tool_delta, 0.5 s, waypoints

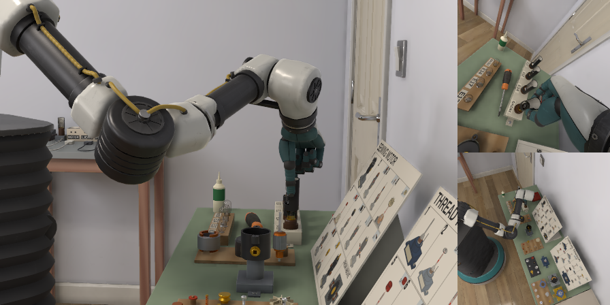R 120 252 1221, 0 100 0, 22 0 98, 11, tips 15 29 124, 15 66 125, 6 45 63, -10 42 56, -22 41 51. Base. Camera 357, 0 15 99, 100 -1 0

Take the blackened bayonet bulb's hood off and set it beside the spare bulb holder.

R551503474500500476489t501512497i502488497m500500500r500502499l500500500 B500500500
